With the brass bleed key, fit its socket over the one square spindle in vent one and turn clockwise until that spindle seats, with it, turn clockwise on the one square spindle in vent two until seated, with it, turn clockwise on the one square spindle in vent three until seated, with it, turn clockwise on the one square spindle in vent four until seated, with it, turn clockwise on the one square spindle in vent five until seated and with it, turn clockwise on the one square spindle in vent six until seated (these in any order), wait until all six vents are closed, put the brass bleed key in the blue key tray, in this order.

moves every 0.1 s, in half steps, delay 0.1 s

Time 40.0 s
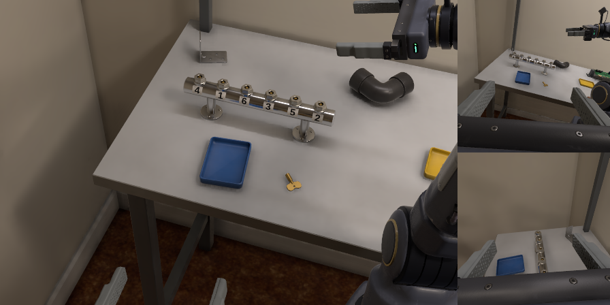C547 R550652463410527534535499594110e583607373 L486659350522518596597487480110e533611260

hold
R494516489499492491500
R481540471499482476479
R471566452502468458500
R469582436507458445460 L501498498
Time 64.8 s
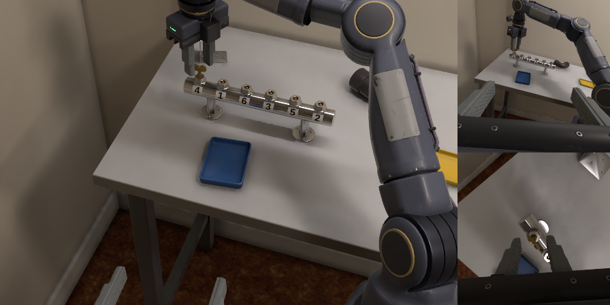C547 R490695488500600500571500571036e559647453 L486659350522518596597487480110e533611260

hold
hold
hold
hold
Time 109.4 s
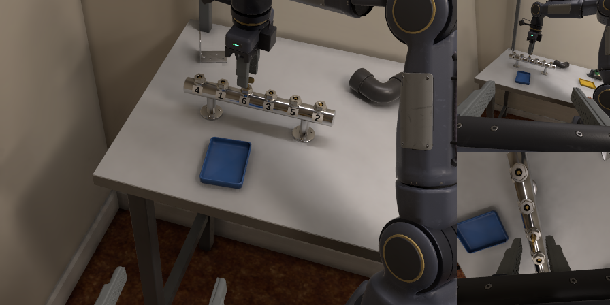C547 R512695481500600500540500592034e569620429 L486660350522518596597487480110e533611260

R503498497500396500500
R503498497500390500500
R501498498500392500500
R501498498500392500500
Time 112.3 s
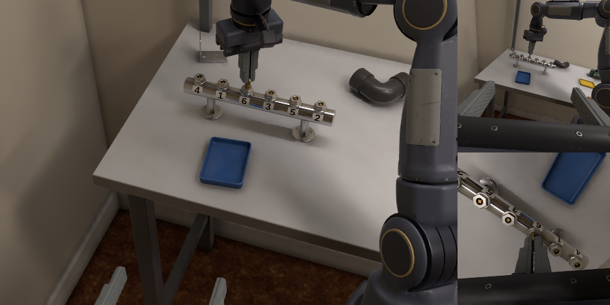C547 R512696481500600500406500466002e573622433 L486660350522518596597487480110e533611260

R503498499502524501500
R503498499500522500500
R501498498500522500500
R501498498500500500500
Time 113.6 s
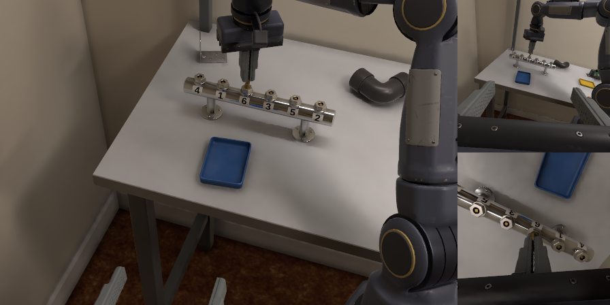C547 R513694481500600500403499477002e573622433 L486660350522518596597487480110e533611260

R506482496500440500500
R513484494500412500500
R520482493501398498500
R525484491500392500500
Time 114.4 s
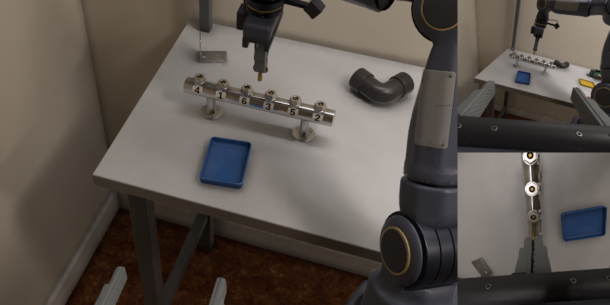C547 R519687479500600500482500402002e579619429 L486659350522518596597487480110e533611260

R523500492500390500500
R517504494500396500500
R510506495500404500500
R505508498502420501500
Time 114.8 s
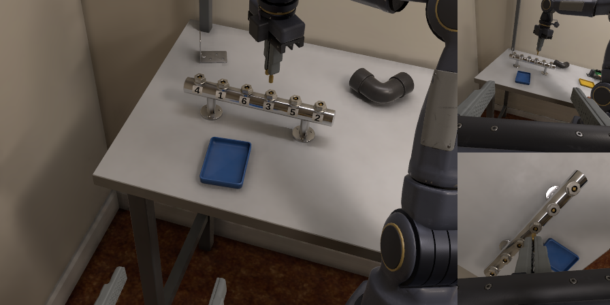C547 R524688478500600500556500417002e582618426 L486660350522518596597487480110e533611260

R503508499502440501500
R503502499500466500500
R501498498500486500500
R501498498
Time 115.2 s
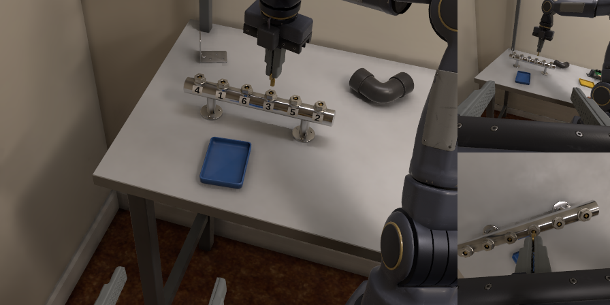C547 R524689477500600500586500449002e583618426 L486660350522518596597487480110e533611260

hold
hold
R501502496
R500508496
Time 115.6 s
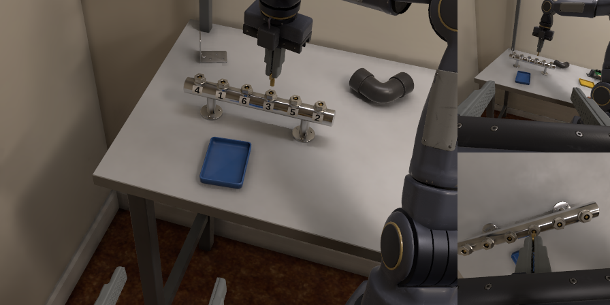C547 R524689477500600500586500450002e583618426 L486660350522518596597487480110e533611260

R500510496
R501510498
R501508498
R503510497
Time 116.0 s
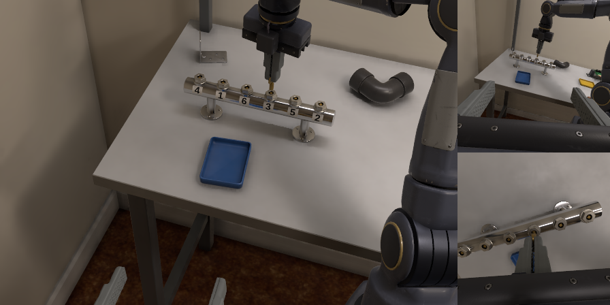C547 R524692477500600501586500450002e582618427 L486660350522518596597487480110e533611260

R501510496
R501508498
R501506498
R503504499
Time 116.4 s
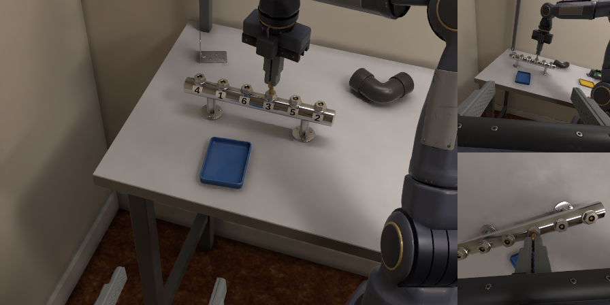C547 R524694477500600500586500450002e582618427 L486660350522518596597487480110e533611260

R503502499
R501502498500504500500
R501502498500508500500
R503500499500514500500
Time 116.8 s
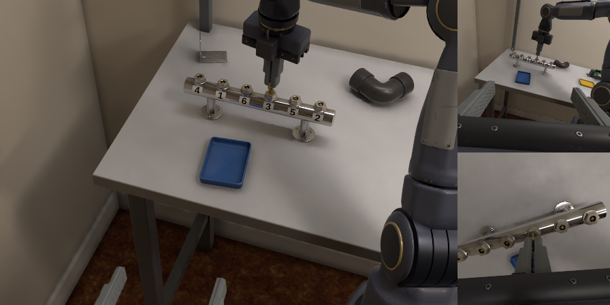C547 R524695477500600500585500448002e582619427 L486660350522518596597487480110e533611260

R503500499500514500500
hold
hold
R503498499500544500500e502502501
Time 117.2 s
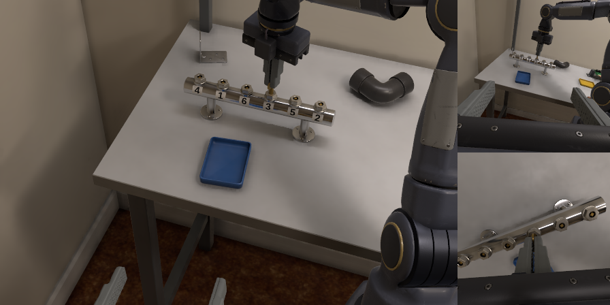C547 R524695477500600500582500442002e582619427 L486660350522518596597487480110e533611260

R501498498500588500500
R501498498500612500500
R501498498502610501500
R503498499502610501500
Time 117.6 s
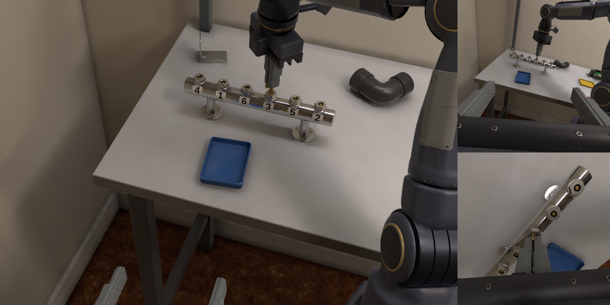C547 R524695477500600500536500407002e582618427 L486660350522518596597487480110e533611260

R503498499500614500500
R503498499499612502500
R501498498500614500500
R501498498500612500500
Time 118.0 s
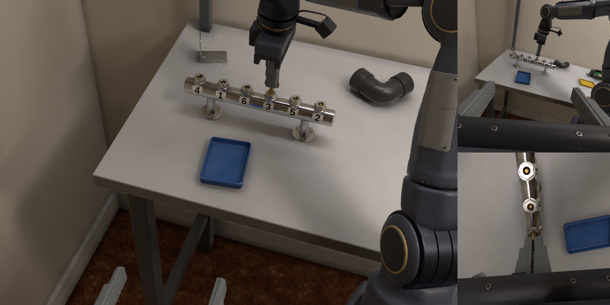C547 R524695477500600500459500409002e580617426 L486660350522518596597487480110e533611260

R501498498500612500500e500500500
R503498499501612503500
R503498499501612503500
R501498498499614502500
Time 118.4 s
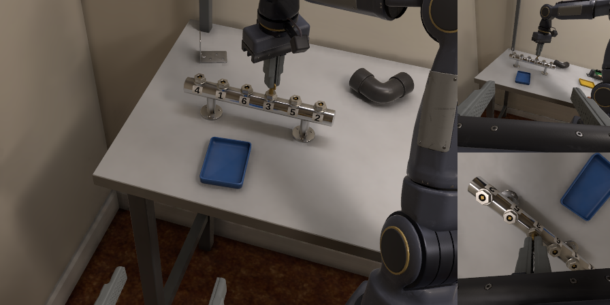C547 R524695477500600501406500465002e580617425 L486659350522518596597487480110e533611260

R501498498500612500500
R501498498500612500500
R501498498502612501500
R503498499501612503500
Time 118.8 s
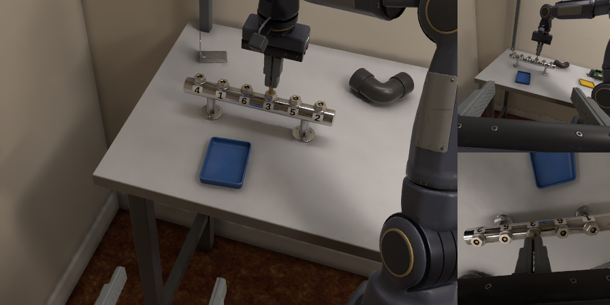C547 R524695477500600500409500542002e579617424 L486660350522518596597487480110e533611260

R503498499501612503500
R503498499499610502500
R501498498500612500500
R501498498500614500500e499500502
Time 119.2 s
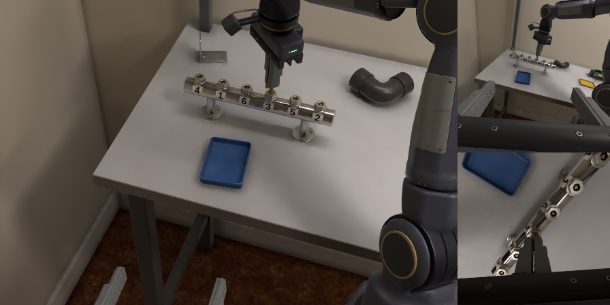C547 R524695477500600500467500594002e578616423 L486660350522518596597487480110e533611260

R501498498500612500500
R501498498499610502500
R501498498502604501500
R501498498502568501500
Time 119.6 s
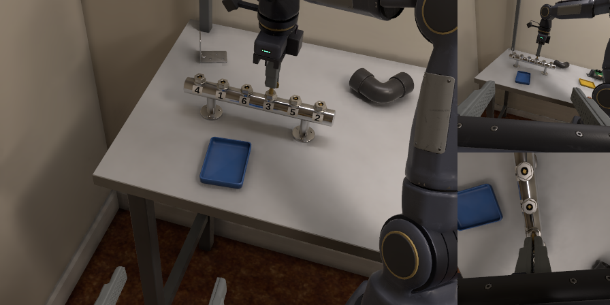C547 R524695477500600500543500590002e577616423 L486660350522518596597487480110e533611260

hold
hold
hold
R503498499500500500532
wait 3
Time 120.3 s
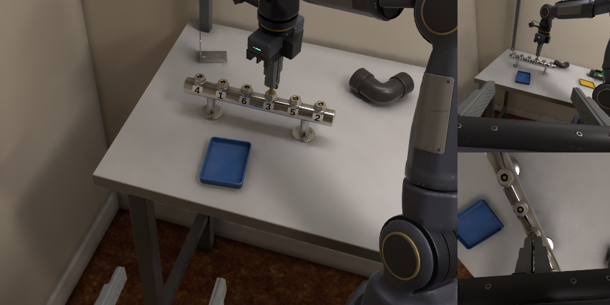C547 R524695477500600501561499579002e577616423 L486660350522518596597487480110e533611260

hold
R501498498
hold
hold
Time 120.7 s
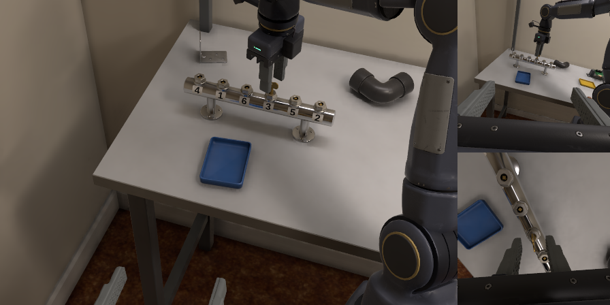C547 R524695477500600501561499579034e577616423 L486660350522518596597487480110e533611260

R503498499500474500500
R503498499500428500500
R501498498500392500500
R501498496500378500500
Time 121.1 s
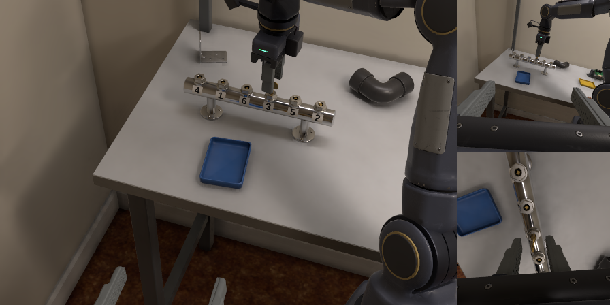C547 R524695477500600501533499594034e577616423 L486660350522518596597487480110e533611260

R503498497500376500500
R503498499500378500500
R503498499500378500500e507506509
R503500499500378500500
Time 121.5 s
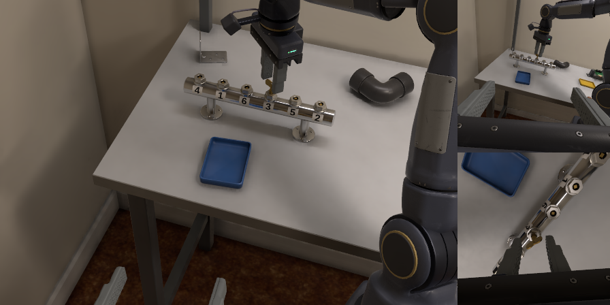C547 R524695477500600501450499586034e578616423 L486660350522518596597487480110e533611260

R503500499500376500500
R501498498501378498500
R501498498501378498500
R501498498500376500500
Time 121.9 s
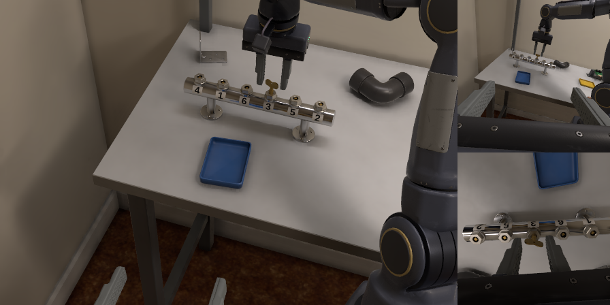C547 R524695477500600501402500518034e579617424 L486660350522518596597487480110e533611260

R503500499500376500500
R503498499500376500500
R501498496500376500500e508504507
R501498498500374500500
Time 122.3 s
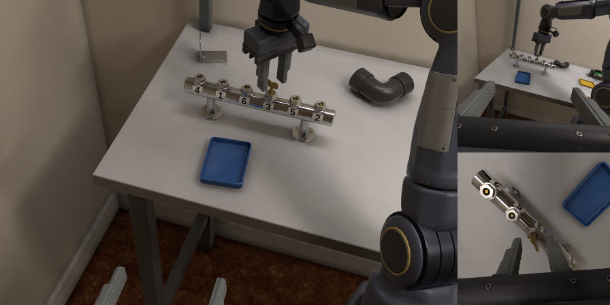C547 R524695477500600500423500436034e580617425 L486660350522518596597487480110e533611260

R503500499501376498500
R503500499501380498500
R501498498500378500500
R501498498500376500500
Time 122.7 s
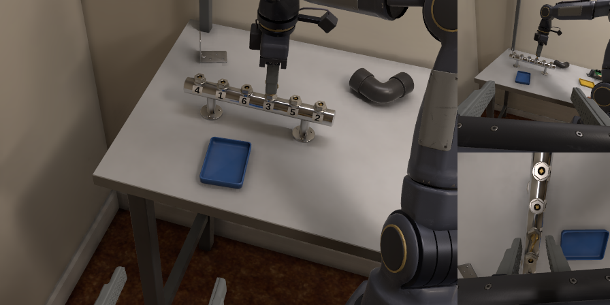C547 R524695477500600500499500400034e581618426 L486660350522518596597487480110e533611260

R501498498500376500500e510506508
R503498497500376500500
R503498499500378500500
R501498498500378500500
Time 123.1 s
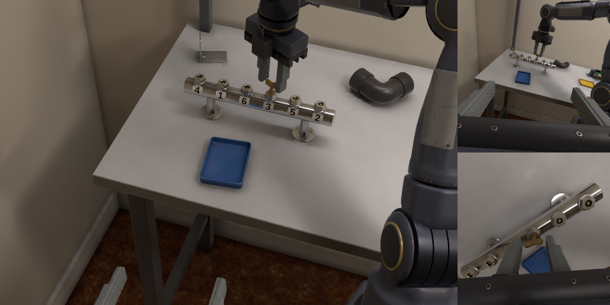C547 R524695477500600500576500435034e582619428 L486660350522518596597487480110e533611260

R501500498500378500500
R503500499502376501500e512506509
R503498499502382501500
R503498499500392500500
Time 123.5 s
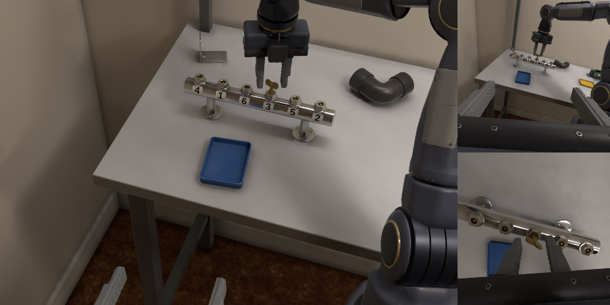C547 R524696477500600500599500516034e584620429 L486659350522518596597487480110e533611260

R501498498500420500466
R501498498500460500500
hold
hold
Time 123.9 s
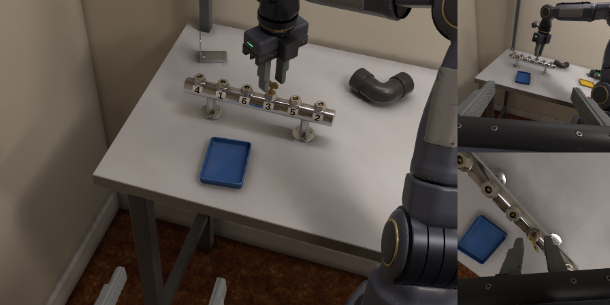C547 R524695477500600500581500559021e585621430 L486660350522518596597487480110e533611260

hold
hold
hold
hold
R501498498500544500500
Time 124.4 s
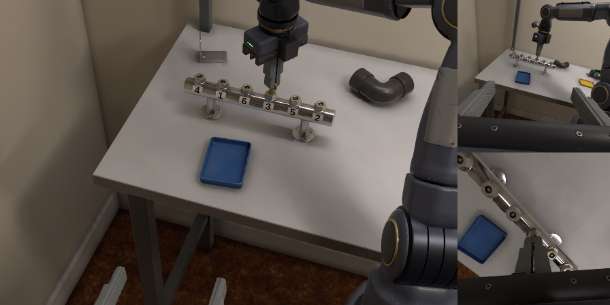C547 R524695477500600500581500558002e585621430 L486660350522518596597487480110e533611260

R501498498499586502500
R501498498499608502500
R503498499500608500500
R503498499500612500500
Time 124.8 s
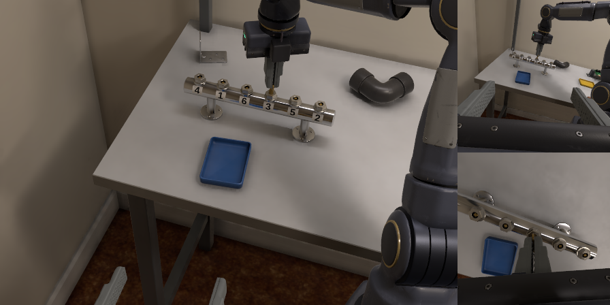C547 R524695477499600500600501505002e584620429 L486660350522518596597487480110e533611260

R503498499500610500500
R501498498500612500500e497498497
R501498498500612500500
R501498498500610500500
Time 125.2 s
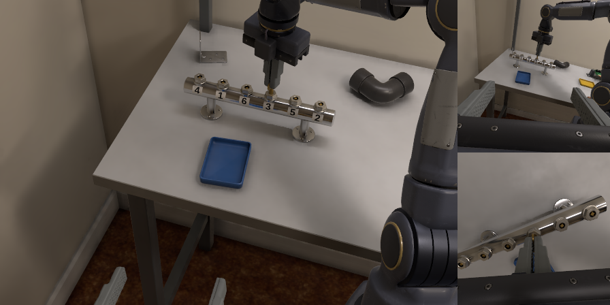C547 R524695477500600500574500433002e582619428 L486660350522518596597487480110e533611260

R501498498500608500500
R501498498500610500500
R503498499500608500500
R503498499499610502500
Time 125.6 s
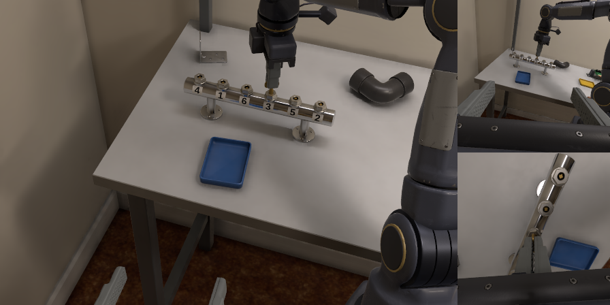C547 R524695477500600500506500400002e581618427 L486660350522518596597487480110e533611260

R503498499499610502500
R501498498500610500500
R501498498500610500500e500500500
R501498498500610500500
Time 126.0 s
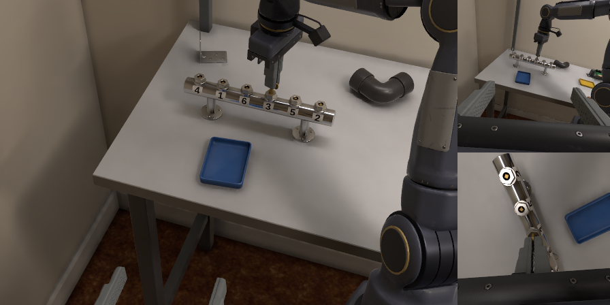C547 R524695477500600500435500424002e580617425 L486660350522518596597487480110e533611260

R503498499500612500500
R503498499500608500500
R503498499500612500500
R501498498502610501500
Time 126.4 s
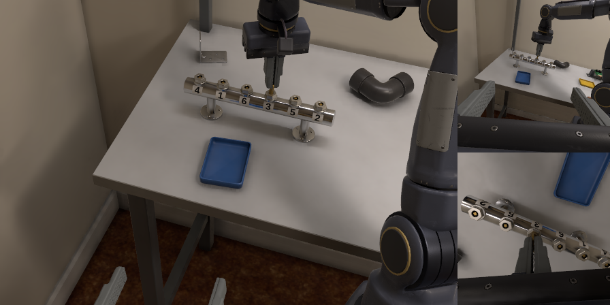C547 R524695477500600500400500492002e579617425 L486660350522518596597487480110e533611260

R501498498502610501500
R501498498500610500500
R503498499499610502500
R503498499499612502500
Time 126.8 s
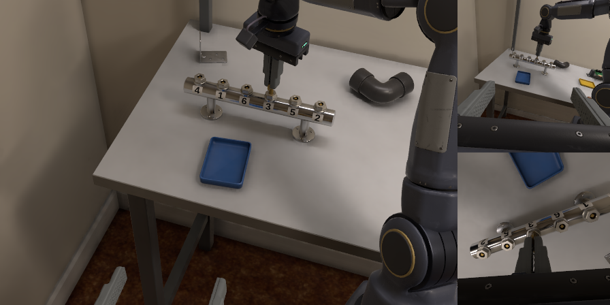C547 R524696477500600500423500564002e578616424 L486660350522518596597487480110e533611260

R503498499502610501500
R501498498500612500500
R501498498500610500500e502500501
R501498498500610500500
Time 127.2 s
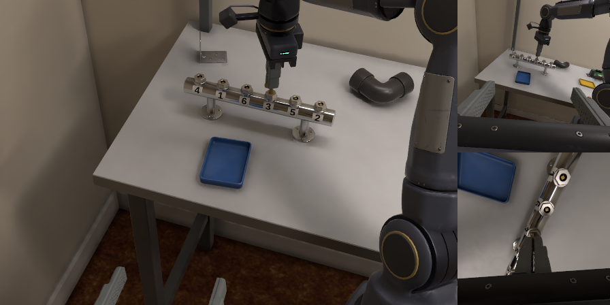C547 R524696477500600500490500600002e577616423 L486660350522518596597487480110e533611260

R503498499500604500500
R503498499500568500500
hold
hold
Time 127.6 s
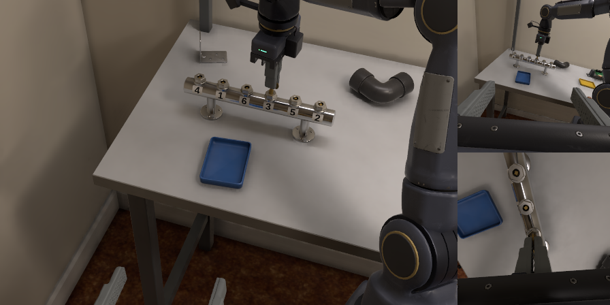C547 R524696477500600500547500588002e577616423 L486660350522518596597487480110e533611260

hold
R501498498500500500532
hold
hold
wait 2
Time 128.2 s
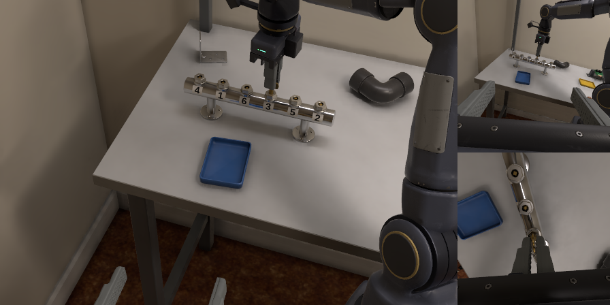C547 R524696477500600500547500588014e577616423 L486660350522518596597487480110e533611260

hold
hold
hold
R503498497502478501500
R503498497502436501500
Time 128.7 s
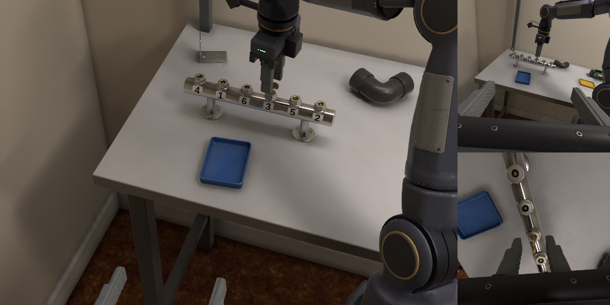C547 R524696477500600500547500588034e577616423 L486660350522518596597487480110e533611260

R503498499500402500500
R500498500500390500500
R501498498500390500500
R503498499500390500500
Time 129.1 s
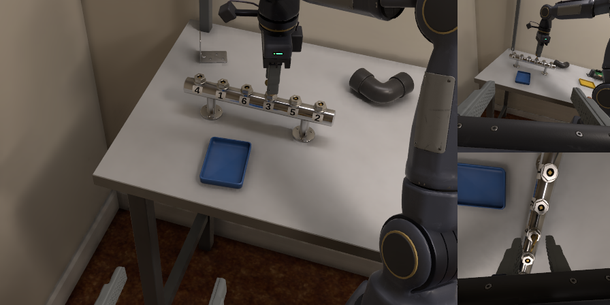C547 R524696477500600500490500600034e577616424 L486660350522518596597487480110e533611260

R503498499500386500500
R503498499500386500500
R503500497500388500500e509504506
R501498496500388500500
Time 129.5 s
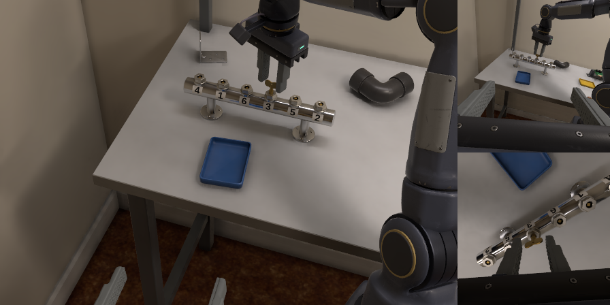C547 R524695477500600500423500564034e578616424 L486660350522518596597487480110e533611260

R501498498500388500500
R501498498500388500500
R503500499500392500500
R503500499500402500500
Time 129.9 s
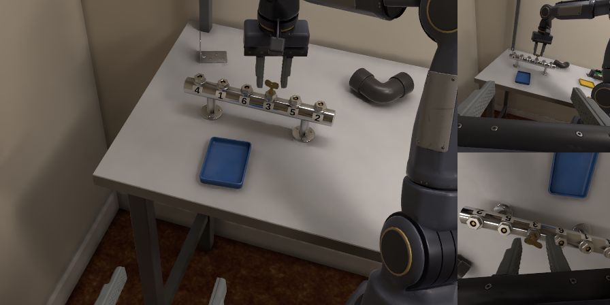C547 R524695477500600500401500489034e579617425 L486660350522518596597487480110e533611260

R501498498502424501466
R501498498502464501500
hold
hold
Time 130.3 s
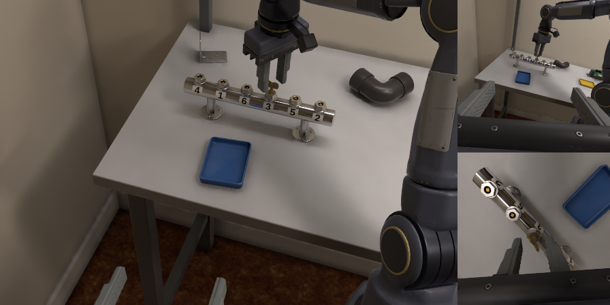C547 R524696477500600500419500441026e580617425 L486660350522518596597487480110e533611260

hold
hold
hold
hold
R503498499500536500500
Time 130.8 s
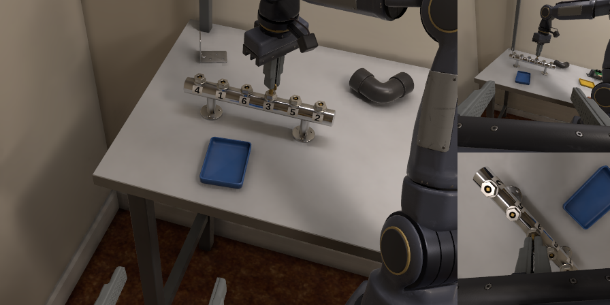C547 R524696477500600500419500441002e580617425 L486660350522518596597487480110e533611260

R503498499500570500500
R503498499500586500500
R503498499500588500500e501502503
R503498499500590500500
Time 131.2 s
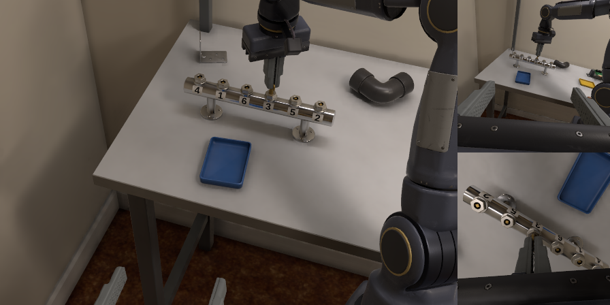C547 R524696477500600500403500476002e579617425 L486660350522518596597487480110e533611260

R503498499499586502500
R501498498499576502500
R501498498500558500500
R501498498500540500500
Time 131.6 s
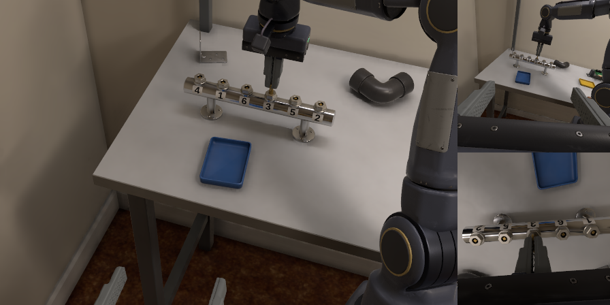C547 R524696477500600500406500535002e579617425 L486660350522518596597487480110e533611260

R501498498500530500500
R503498499500524500500
R503498499500522500500
R503498499500522500500
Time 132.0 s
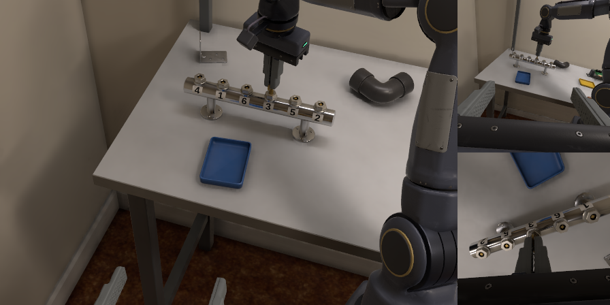C547 R524696477500600500417500556002e578617425 L486660350522518596597487480110e533611260

R501498498500522500500
R503498499500494500500
hold
hold
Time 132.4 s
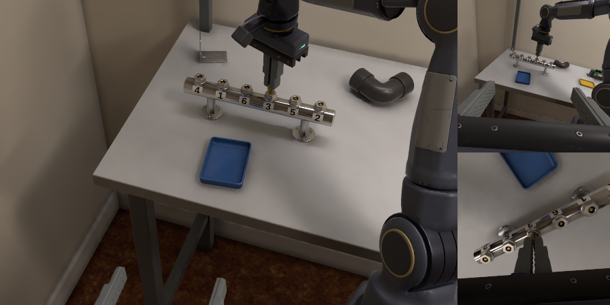C547 R524696477500600500422500562002e578617424 L486660350522518596597487480110e533611260

hold
hold
R501498498502492501500
R501494498502486501500
R501482498500488500500
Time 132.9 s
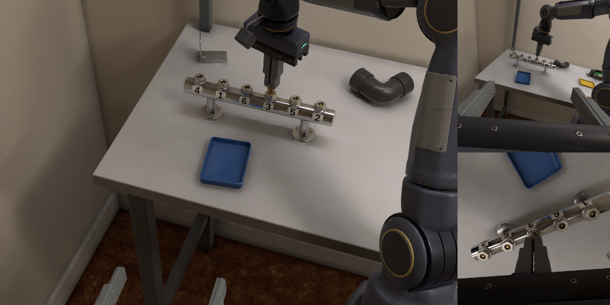C547 R524696477500600500418500558002e578617424 L486660350522518596597487480110e533611260

R503472499500490500500
R503474497500466500500
R503484497500436500500
R508488497500406500500
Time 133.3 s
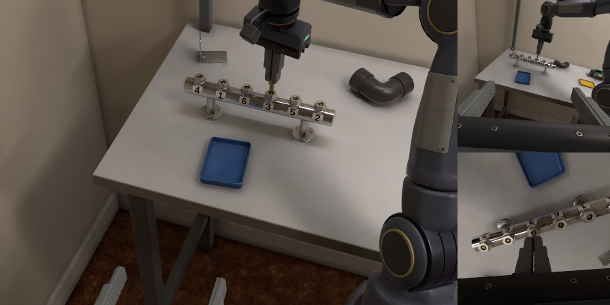C547 R524692477500600500411500546002e579616423 L486660350522518596597487480110e533611260

R510488495500390500500
R515488495500384500500
R516488493500382500500
R520488493500382500500
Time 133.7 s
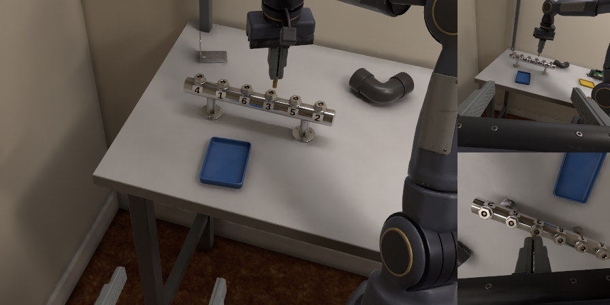C547 R526690477500600500403500476002e580615422 L486660350522518596597487480110e533611260

R520488493500382500500
R522492494500382500500
R522494494500382500500
R523494492502382501500
